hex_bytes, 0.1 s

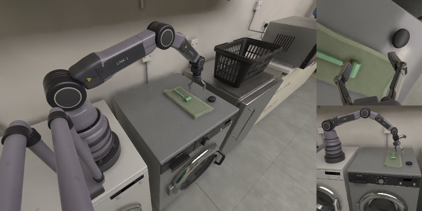R 239 488 719, 21 96 16, 96 -18 -22, 72. Camera 575, 0 66 75, 100 0 0

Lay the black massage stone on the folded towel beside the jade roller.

7F985181B7D08258C4367
